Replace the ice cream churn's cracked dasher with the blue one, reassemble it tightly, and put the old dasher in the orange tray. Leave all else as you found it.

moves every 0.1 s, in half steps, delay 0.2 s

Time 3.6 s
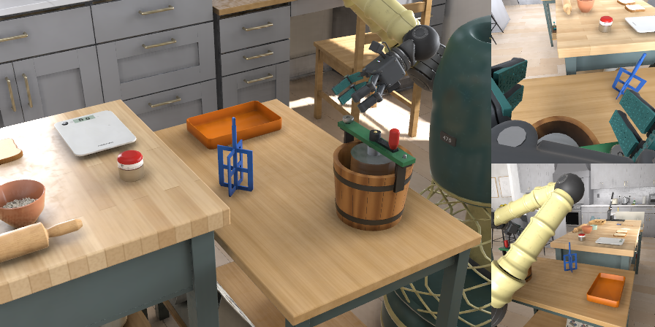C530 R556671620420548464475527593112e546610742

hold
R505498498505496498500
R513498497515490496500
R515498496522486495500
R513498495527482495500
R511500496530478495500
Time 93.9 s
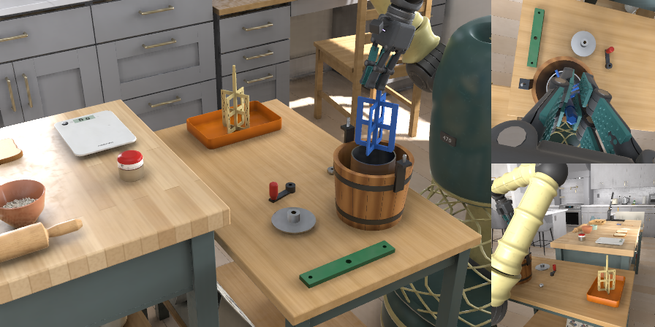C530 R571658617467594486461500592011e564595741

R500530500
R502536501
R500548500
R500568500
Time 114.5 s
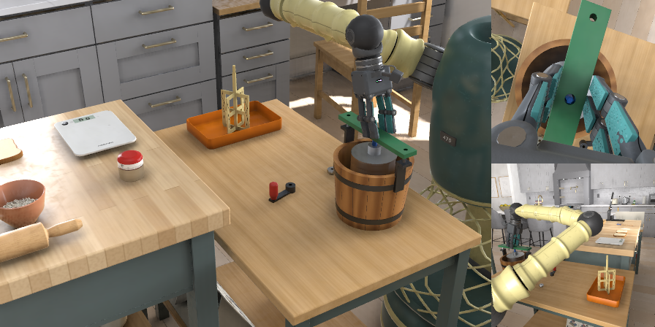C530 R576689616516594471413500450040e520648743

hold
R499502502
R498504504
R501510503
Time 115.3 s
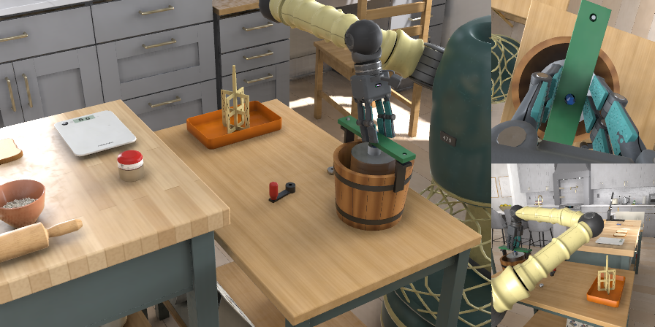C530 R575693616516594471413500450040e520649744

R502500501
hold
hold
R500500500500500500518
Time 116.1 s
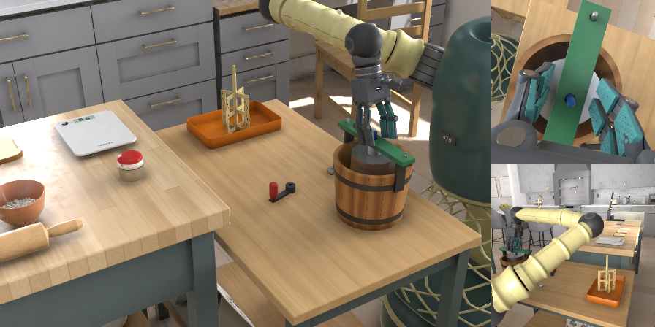C530 R575693617516594471413500450058e520649744

hold
R501478498
R501454498500500500484
R501428503500496500500
R497410510501492503500e514472503
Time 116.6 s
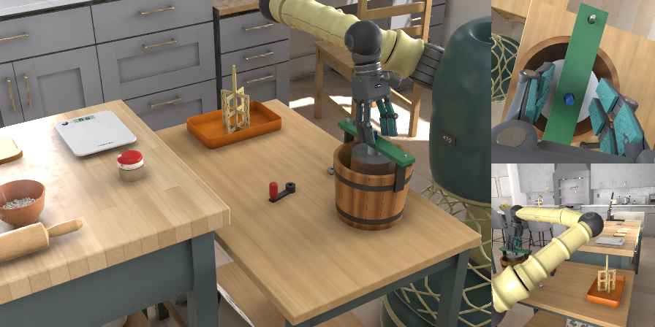C530 R575688616516594471413500450055e520647744

R492404521501484507500e513474509
R487410531501474512500
R480420544500466513500
R479434552501464512500
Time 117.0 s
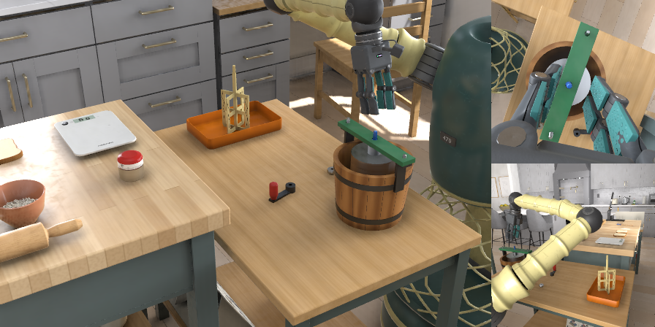C530 R573666622514595474422494437042e523642746

R476448562503464513500
R472462571503464513500
R470482579503464513500
R467504580504464511500e490534555
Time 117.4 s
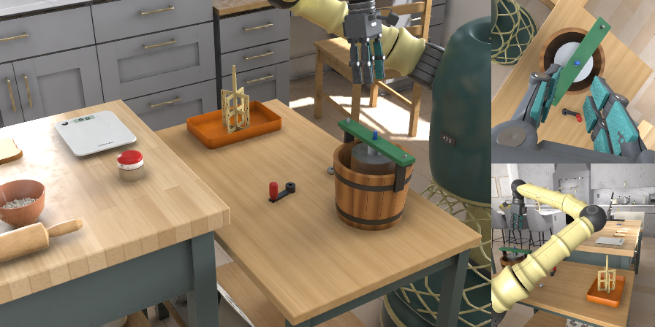C530 R568656634512597477440489421042e524641754

R468528573504464511500e487544554
R472548566504464511500e488550552
R477562560506464510500
R480572550506464510500
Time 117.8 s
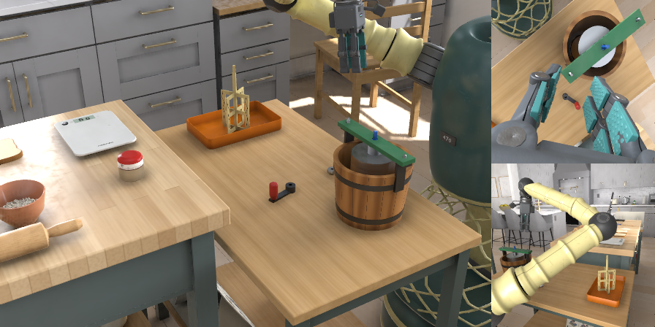C530 R561661651510598482465486407042e522650767

R485576539504464509500
R488580534504464509500
R490582529504462509500
R491584522505462507500e489552517
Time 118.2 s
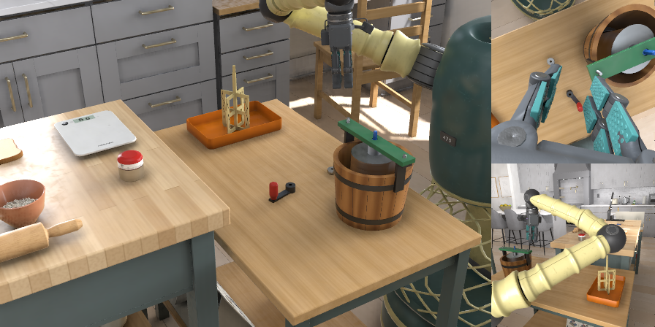C530 R557678660507599487492488401042e520661776

R493584519505464507500e489552513
R495584515505464507500e490548511
R496584513505464507500e491546509
R496586512506464505500
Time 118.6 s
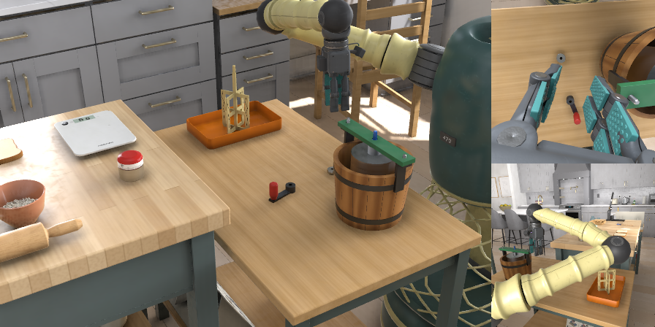C530 R555699665503600493525492403042e518673779

R498588508506464505500
R499588506504466504500
R500590504504468504500e493546501
R498588504504474504500e492550498
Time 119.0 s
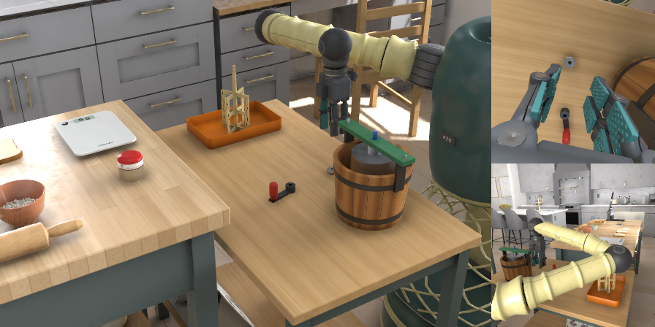C530 R555719667501600498550497413042e516682780

R499574502504484502500
R502550501502492501500
R502526501
hold
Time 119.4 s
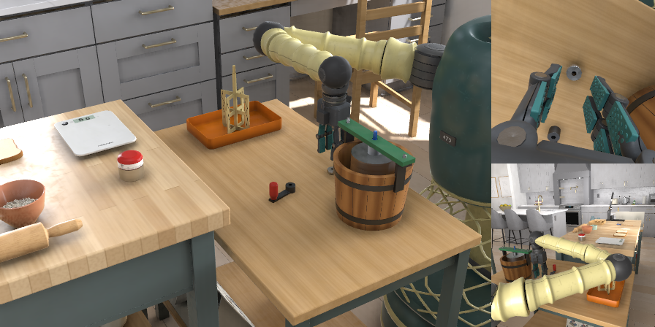C530 R555733667500600500559500419042e515690780

hold
hold
hold
R502516501
R504536502
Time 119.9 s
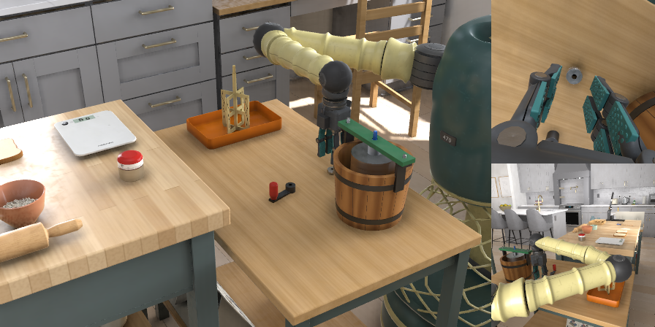C530 R554733667499600500559500419042e515691780

R504546502
R502544501e499526506
R503534499e498526504
R503524499e498516504
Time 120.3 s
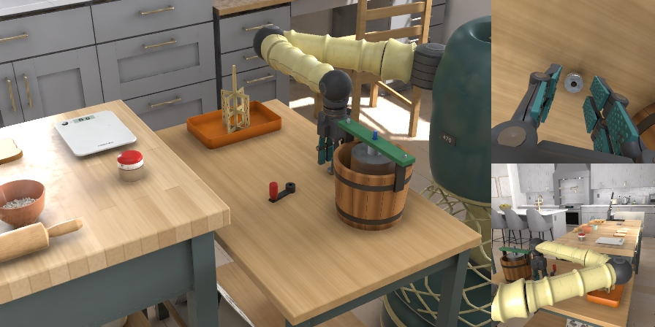C530 R555742668499600500559500419042e515695781

R503512499
hold
R500500500
hold
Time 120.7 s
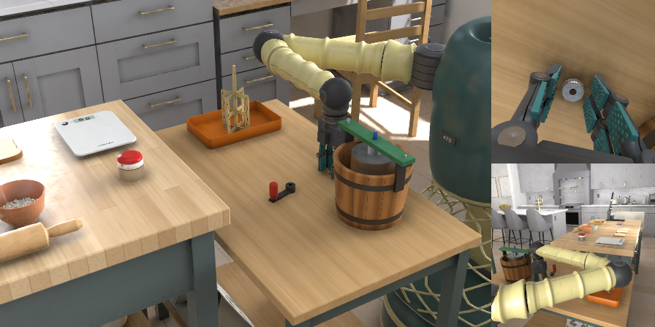C530 R555746668499600500559500419042e515697780

R500500500500500500474
hold
hold
hold
hold
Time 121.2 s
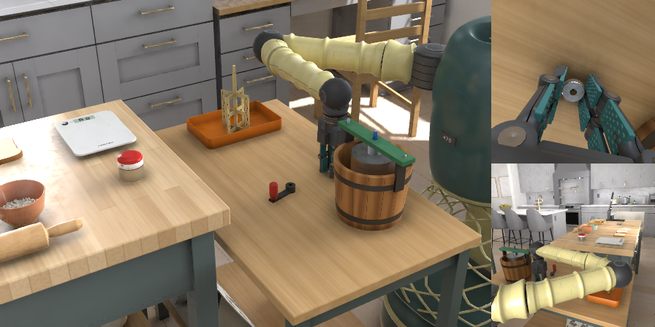C530 R555746668499600500559500419024e515697781

hold
R500478500500498500500
R500454500500496500500
R501432498500488500500
R502418496500478500500e499468493
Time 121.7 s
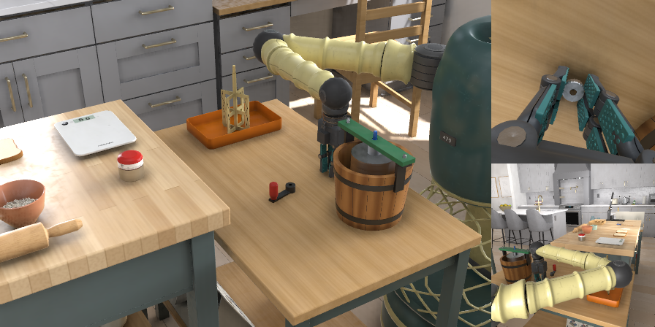C530 R555741668499600500560500420024e515695781

R501414494500470500500
R501416494500466500500
R502416492500464500500
R503416490500464500500e504448484
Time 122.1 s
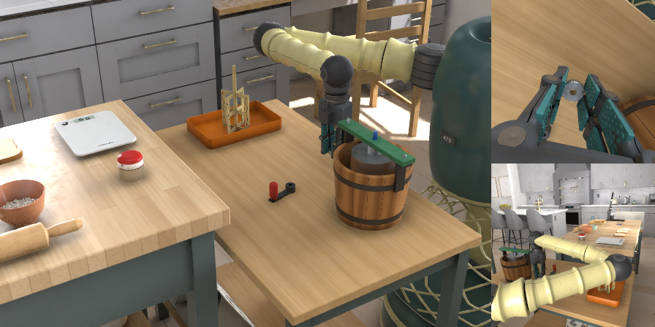C530 R555723667500600499576500435024e515687779

R502418487500464500500e507438481
R504420484502464501500e510426485
R504420479500464500500e513424482
R505418476500466500500
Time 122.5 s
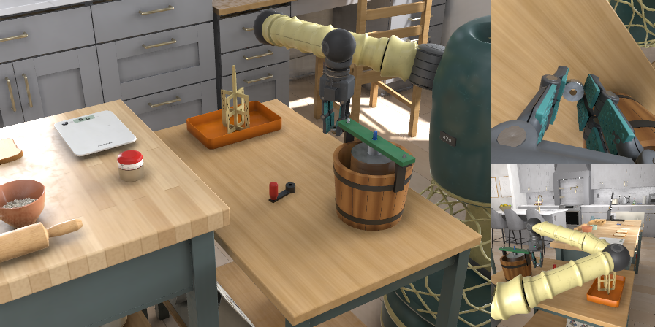C530 R556705665500600499591500458024e516673775

R507422472500466500500
R506426465500464500500
R510432453500464500500
R512444444500466500500
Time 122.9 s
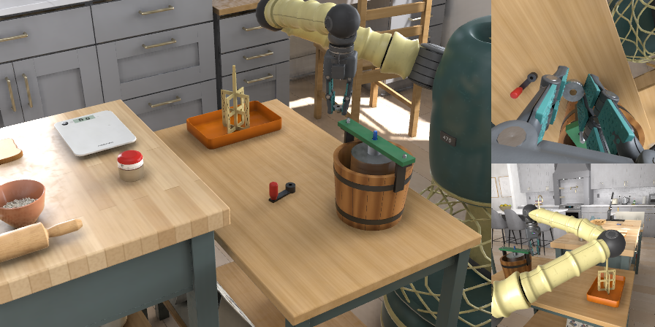C530 R557689659500600499598500481024e518662768

R514470436500468500500
R514496436500474500500e491502424
R511520452499482502500e491512446
R507532472
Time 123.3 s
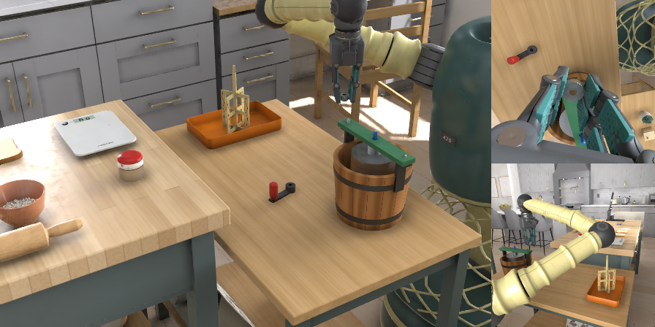C530 R560680645500600500600500508024e516659752

R504520491498498499500
R501506498
hold
hold
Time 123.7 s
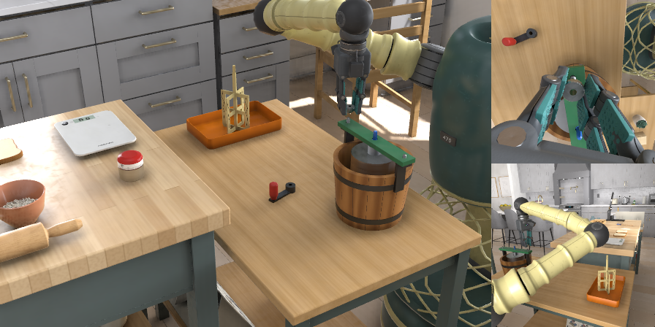C530 R561684642500600499599500512024e515661748

R500508500
R500518500502500501500
R500524500
R503522499
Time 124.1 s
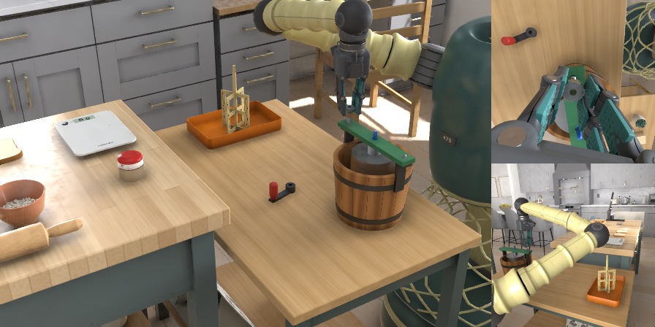C530 R561685642500600499599500512024e515661748

R503520499
R500516500
R501510498
R501506498
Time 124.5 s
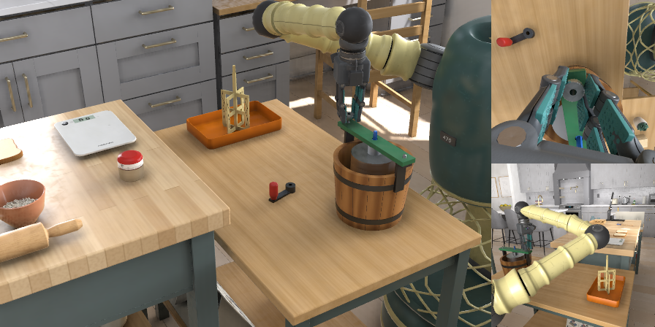C530 R561690642500600500599500512024e515663749

hold
hold
R501506498500542500500
R501506498500586500500e510474512
R501506498500602500500
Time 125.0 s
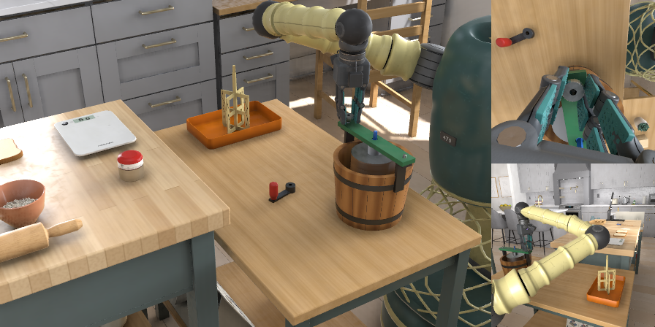C530 R561690642500600500600500508024e515662749

R501506498500604500500
R501506498500604500500
R501506498500604500500e514464512
R501506498500604500500
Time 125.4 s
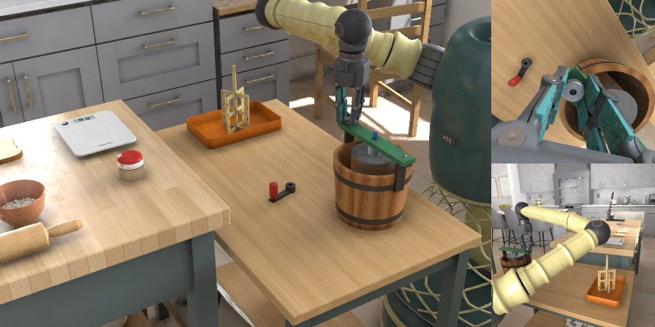C530 R561690642500600500571500430024e519653753

R501506498502604501500
R501504498502604501500
R501504498500604500500e520464510
R501504498500604500500
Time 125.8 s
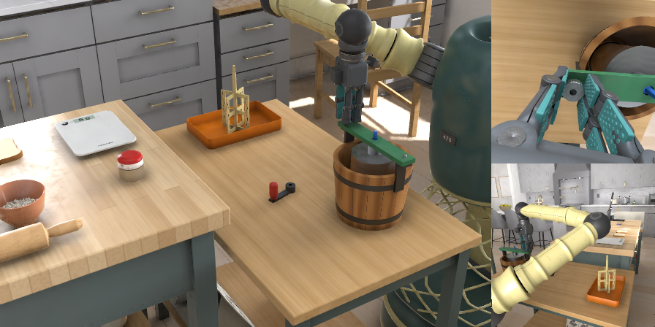C530 R561690642500600500501500400024e523644755

R501504498500604500500
R501504498502604501500
R501504498502604501500
R501504498502604501500e527460504
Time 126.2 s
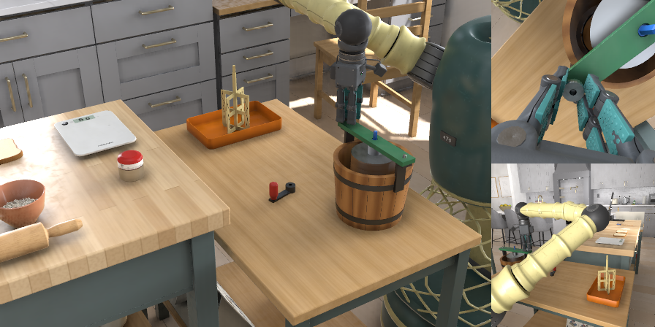C530 R561690642500600500430500429024e528635757

R501504498502604501500
R501504498500602500500
R501504498500602500500
R501504498502604501500
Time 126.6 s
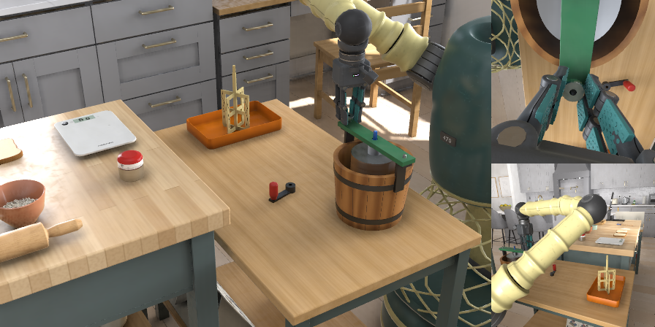C530 R561691642500600500401500489024e534626759

R501504498502604501500e537452498
R501502498502602501500
R501502498500602500500
R501502498502604501500
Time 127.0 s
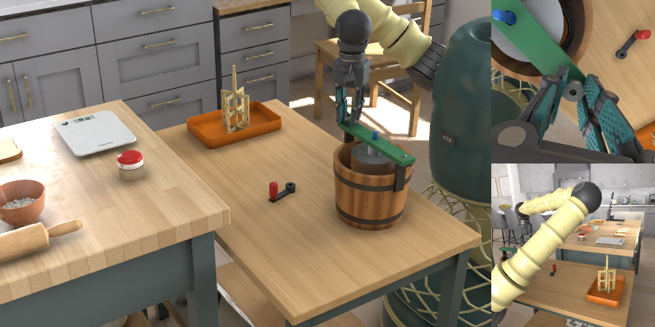C530 R561691642500600500422500562024e543615759

R501502498502602501500
R501502498502602501500
R500502500501602503500e560448487
R500502500501604503500
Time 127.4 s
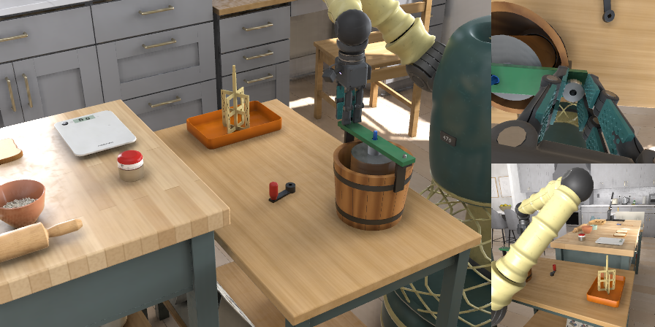C530 R561691642501600500489500599024e554604758

R500502500502602501500
R501502498502602501500
R500500500502602501500
R500500500502602501500
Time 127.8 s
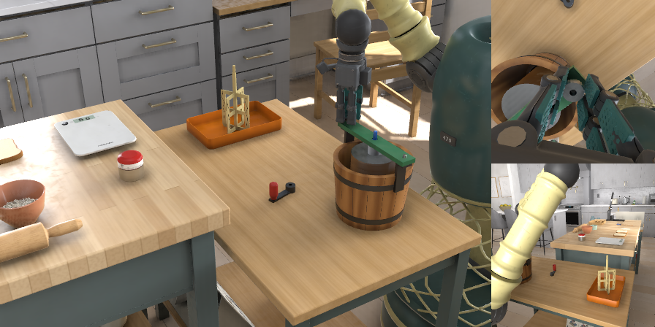C530 R561691642500600499570500572024e569592755

R500500500504596502500e579454463
R500500500504570502500e543476477
R500500500502542501515e505498494
R500500500500518500513
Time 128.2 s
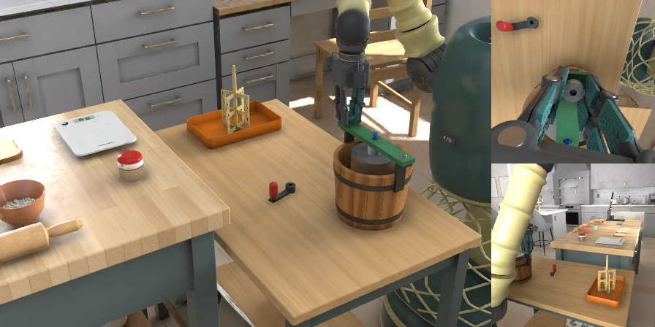C530 R561691642500600500599500512024e583584749

hold
hold
hold
hold
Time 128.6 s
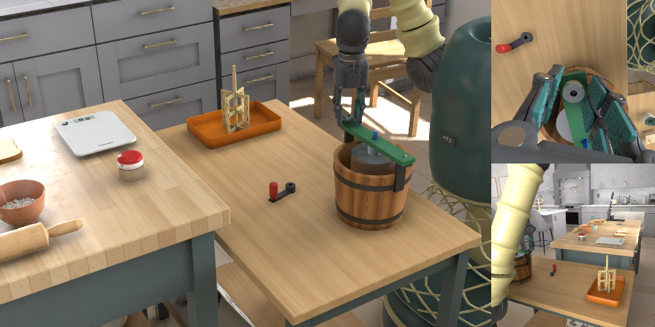C530 R561691642500600499600500504037e583584749

R501500498500454500500
R501500498500408500500
R497502501501392498500
R499500502501394498500
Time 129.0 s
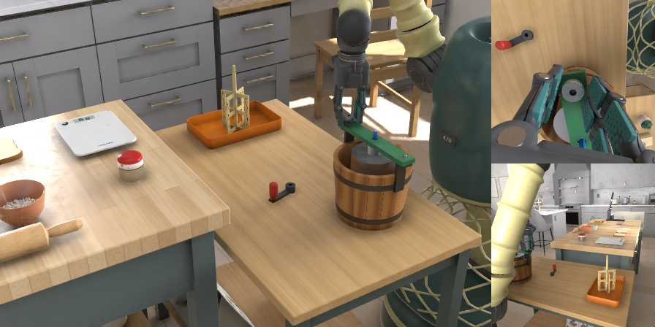C530 R561691641500600500596501528037e575589752

R503498499500394500500
R501500498498392499500e423562520
R500502500498392499500
R498502499500394500500
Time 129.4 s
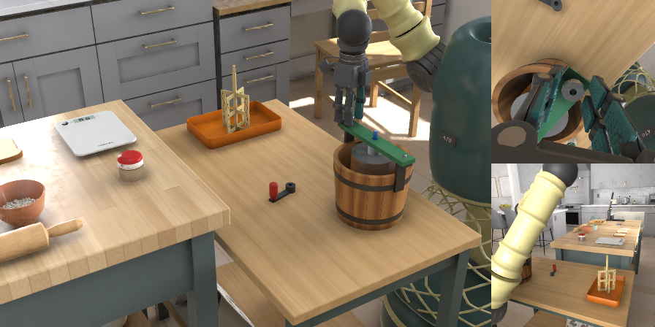C530 R561690642500600500545500589037e558601757

R503500499500392500500
R501500498501392498500
R500502500501392498500
R500502500501394498500e448558501
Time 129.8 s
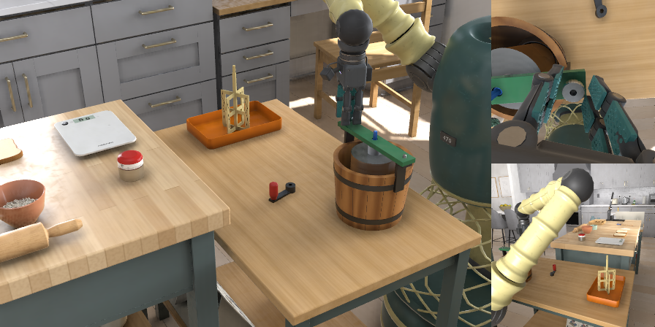C530 R561691642499600500465500594037e545613759

R503500499500392500500
R500500500498392499500
R501500498499394497500
R501500498501394498500
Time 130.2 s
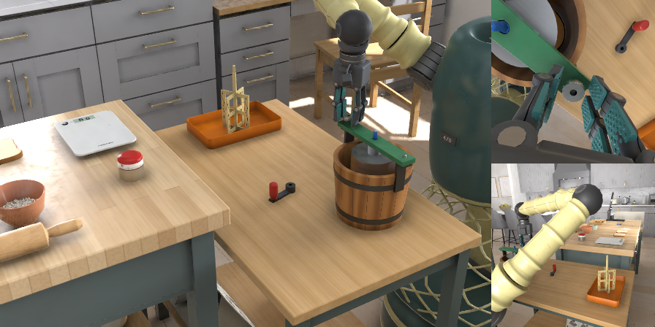C530 R561691642500600500404500528037e535625759

R500502500500394500500
R500502500500394500500e467550490
R502500501500392500500
R501500498500392500500
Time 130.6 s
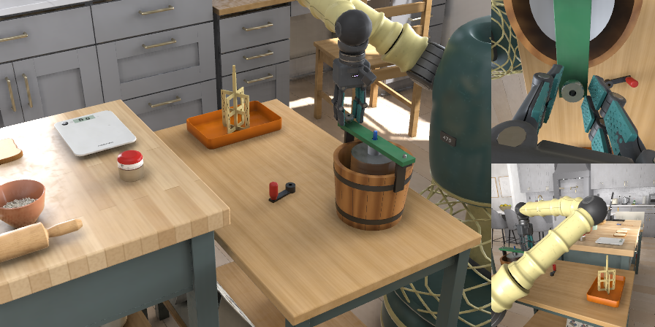C530 R561691642500600500409500459037e528636757

R501500498500392500500
R501500498500392500500e476548486
R500502500501394498500
R500502500501394498500
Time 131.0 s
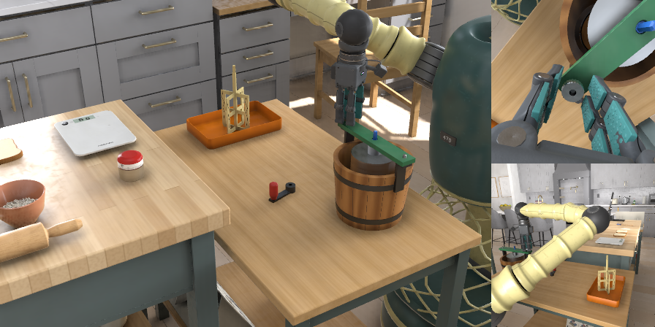C530 R561691642500600499469499405037e522645755

R501500498500392500500
R501500498500400500500e481540484
R500500500500438500500
R500500500500478500500
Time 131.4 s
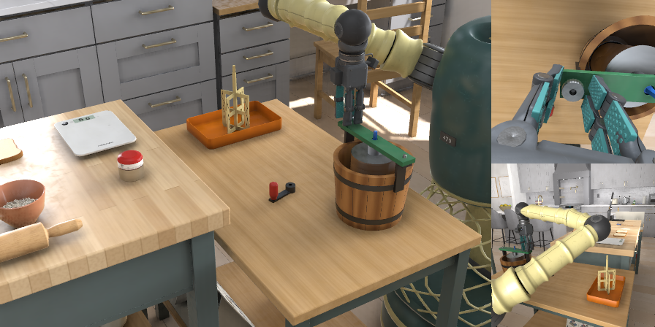C530 R561691642500600500555499416037e518655752

hold
R503500499502500501478
hold
hold
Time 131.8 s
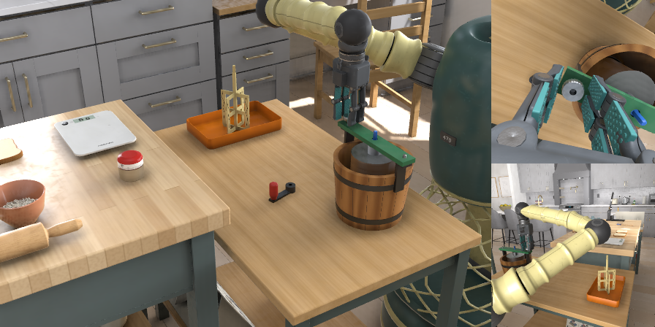C530 R561691642500600500563500422037e517656752

R501500498
hold
hold
R501500498500544500500
R501500498500588500500
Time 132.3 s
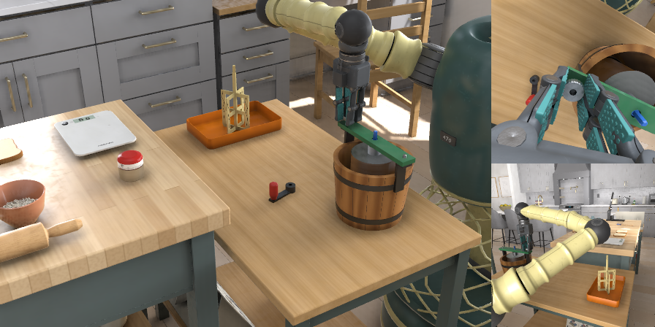C530 R561691642500600500563500422024e517655752

R501500498499604502500e518462513
R501500498499604502500
R501500498500604500500
R501500498500604500500
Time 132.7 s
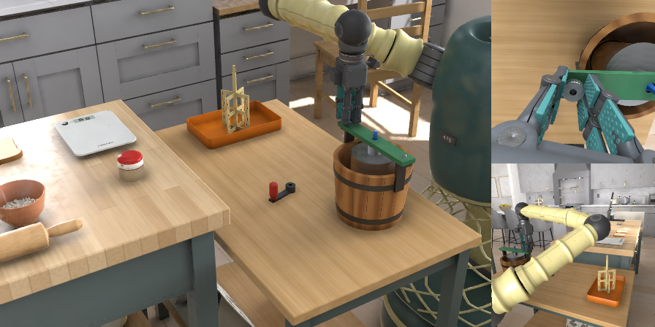C530 R561691642500600500505500400024e521647754

R501500498502604501500e521460508
R501500498502604501500
R501500498502604501500
R501500498502602501500
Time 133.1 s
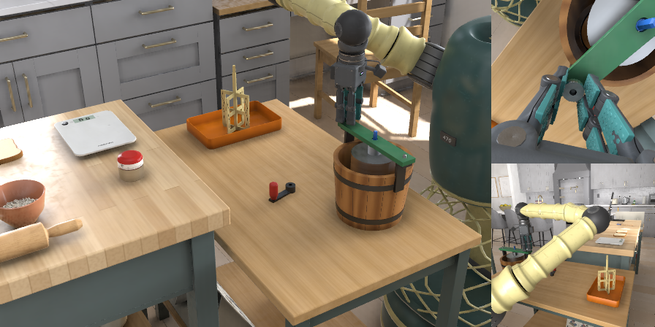C530 R561691642500600500425500434024e526638757

R501500498502604501500e529456505
R501500498502604501500
R501500498502604501500
R501500498502604501500
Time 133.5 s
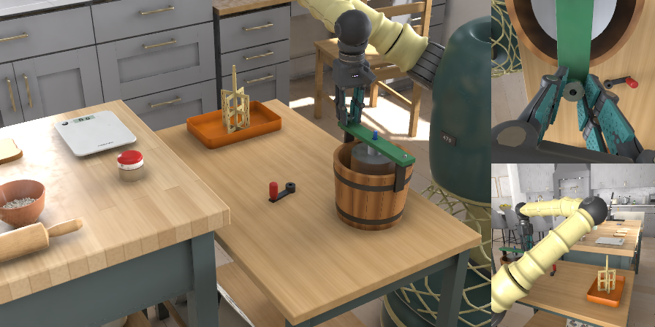C530 R561691642500600500400500506024e533628759

R501500498502604501500e535454502
R501500498501604503500
R501500498501604503500
R501500498502604501500
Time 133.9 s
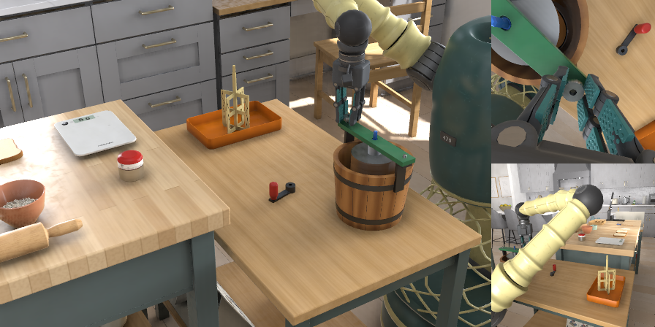C530 R561691642500600500427500568024e541618759

R499500497502604501500
R501500498502604501500e551450492
R500500500501604503500
R500500500502602501500
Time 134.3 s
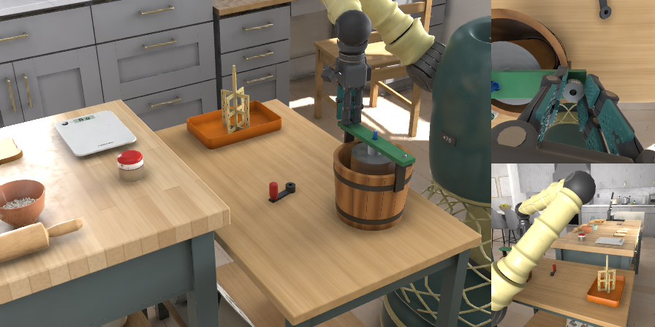C530 R561691642501600499508501600024e552606759

R500500500502604501500
R500500500502604501500
R500500500504604502500
R500500500504596502500e573450469
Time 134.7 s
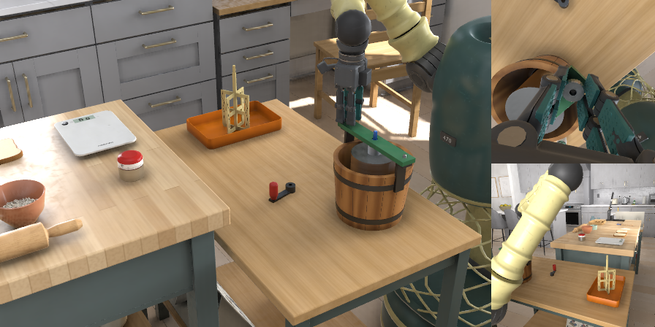C530 R561691642500600499577500564024e566594756

R500500500502570501500
R500500500502540501514
R500500500502518501513
hold
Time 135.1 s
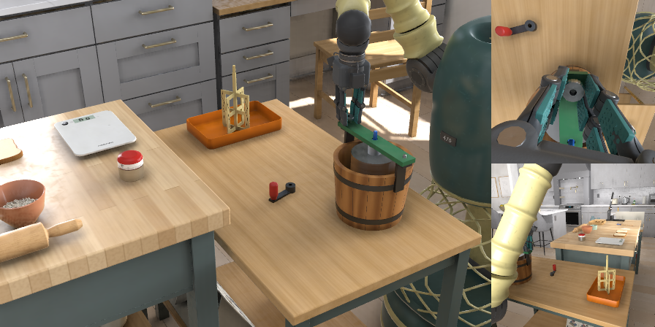C530 R561691642500600499599500515025e578587751

hold
hold
hold
R500500500500454500500
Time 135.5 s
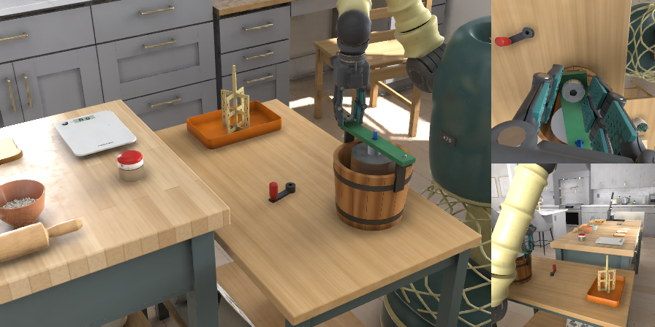C530 R561691642500600500599500513037e579586751

R500500500500408500500
R497502501501394498500
R500500500501392498500
R502498496498392499500
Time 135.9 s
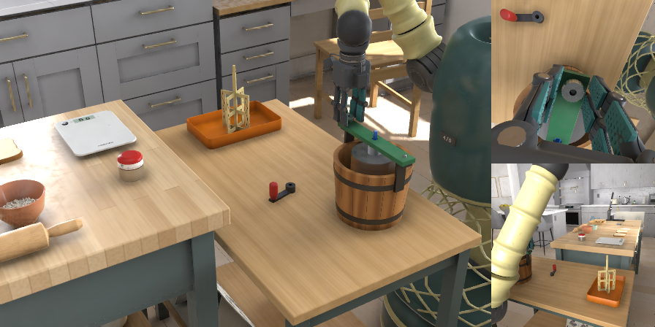C530 R561691642500600500571500571037e567594755

R501500498498392499500
R500502500501392498500
R500502500501392498500e436562508
R501500498498392499500
